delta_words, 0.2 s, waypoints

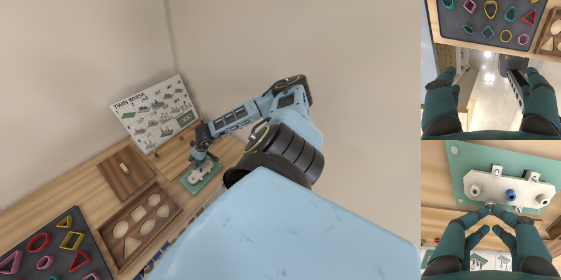R -61 620 387, -18 97 13, -55 1 -84, 3, tips 18 -10 132, 19 9 131, -19 10 131, -19 -10 131. L -431 401 -225, 0 100 0, 56 0 83, 112, tips 19 66 131, 19 -66 131, -19 -66 131, -19 66 131. Base. Head -56 51. Camera 689, 0 77 64, 100 0 0

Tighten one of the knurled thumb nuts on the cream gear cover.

R right 1 down 6 away 1 cw 4 open 2t501501500i500503501 L away 1 tipaway 0 B500500500
